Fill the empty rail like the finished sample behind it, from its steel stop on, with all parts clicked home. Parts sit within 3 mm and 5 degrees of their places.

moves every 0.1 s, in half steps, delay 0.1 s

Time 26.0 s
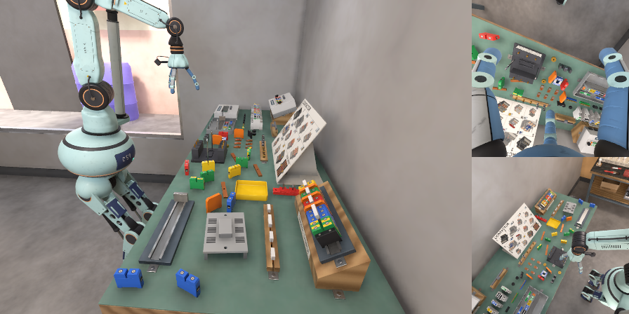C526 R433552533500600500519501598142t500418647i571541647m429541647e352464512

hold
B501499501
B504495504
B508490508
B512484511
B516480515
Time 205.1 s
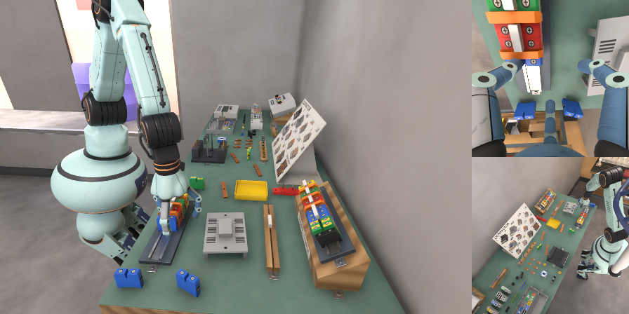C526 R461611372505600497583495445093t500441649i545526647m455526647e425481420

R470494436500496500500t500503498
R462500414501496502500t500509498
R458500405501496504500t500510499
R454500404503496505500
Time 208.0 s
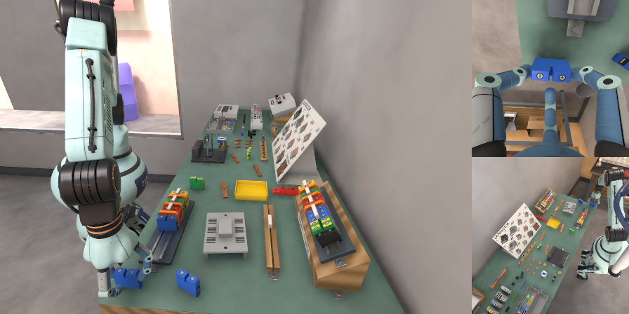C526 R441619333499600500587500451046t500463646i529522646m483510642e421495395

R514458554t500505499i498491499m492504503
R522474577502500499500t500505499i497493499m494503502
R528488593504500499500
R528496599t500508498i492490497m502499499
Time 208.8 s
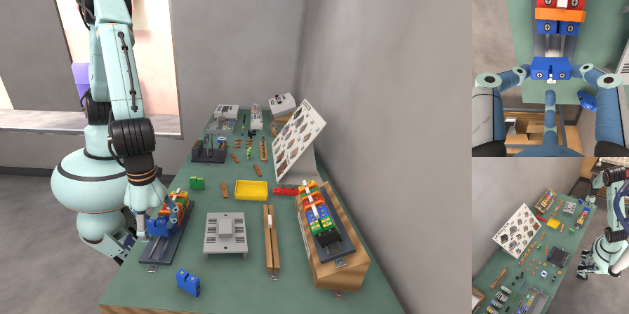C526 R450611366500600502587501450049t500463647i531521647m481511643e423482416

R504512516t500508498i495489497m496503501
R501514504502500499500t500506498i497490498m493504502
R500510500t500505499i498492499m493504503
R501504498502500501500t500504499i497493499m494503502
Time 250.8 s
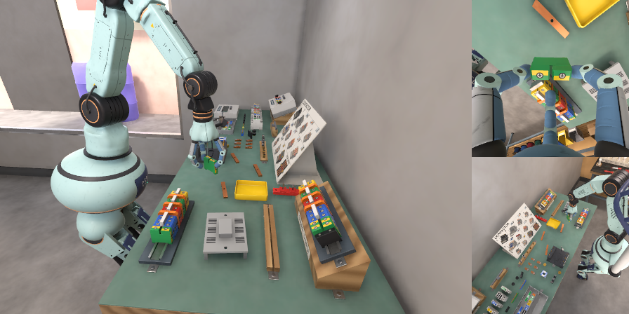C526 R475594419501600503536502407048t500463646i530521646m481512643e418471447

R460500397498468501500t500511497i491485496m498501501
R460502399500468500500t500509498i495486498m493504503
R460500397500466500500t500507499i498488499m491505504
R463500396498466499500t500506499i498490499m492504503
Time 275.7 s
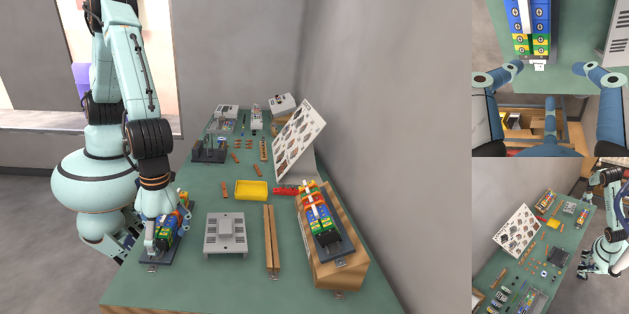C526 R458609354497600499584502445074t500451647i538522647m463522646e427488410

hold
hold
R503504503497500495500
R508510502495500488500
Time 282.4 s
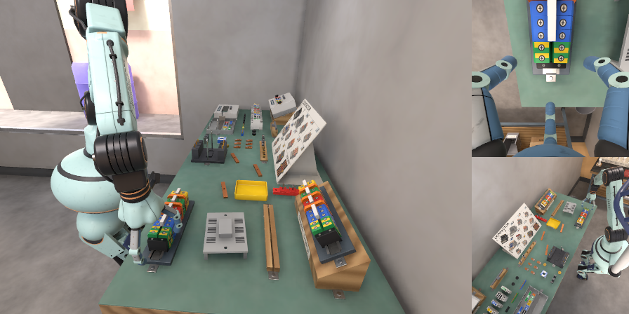C526 R450610356500599517584509446108t500437647i554531647m447530647e423489404

R502464507498500499500
R500446516496500501500
R500430535489500501500
R502426551484500500500
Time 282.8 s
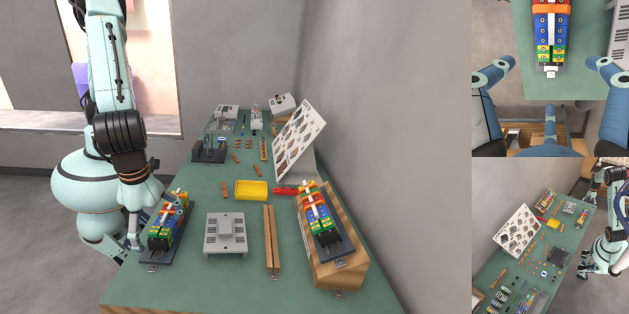C526 R450599360500599513584507446110t500437646i554532646m446531646e420482413

R503430557483500501500
R501438554483500501500
R502458538489500501500
R501478519496500501500
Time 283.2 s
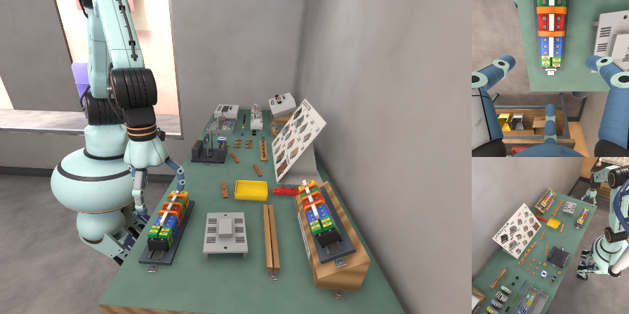C526 R451586370500600501584500445110t500437646i554532646m446531646e414472430

hold
R502498501
hold
R500500500
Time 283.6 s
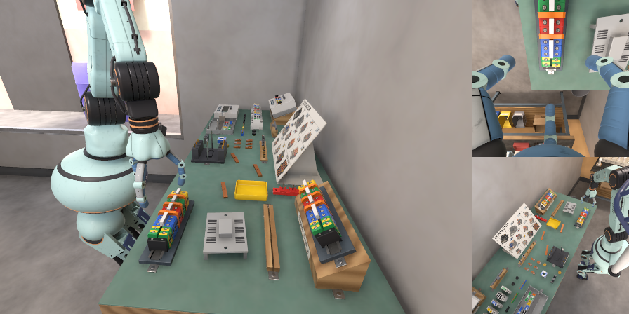C526 R451585371500600500584500445110t500437646i554532646m446531646e413472431

hold
hold
hold
hold
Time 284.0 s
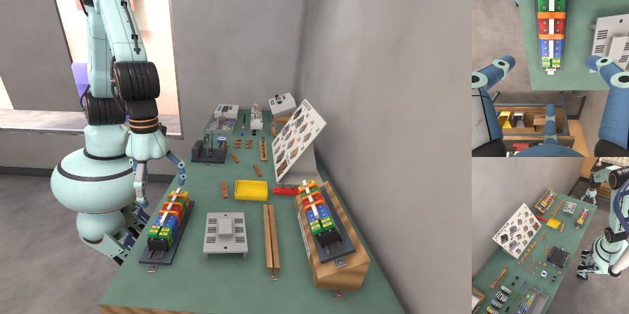C526 R451585371500600500584501445110t500437646i554532646m446531646e413472431

hold
hold
hold
hold
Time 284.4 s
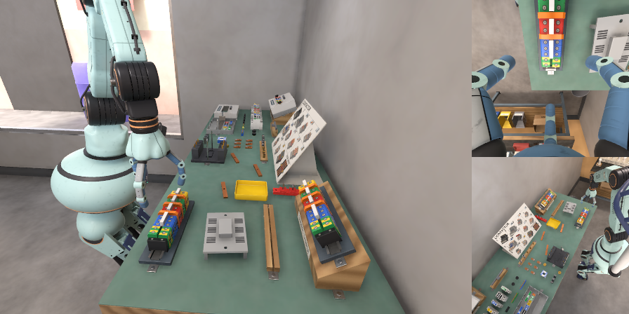C526 R451585371500600500584501445110t500437646i554532646m446531646e413472431

done
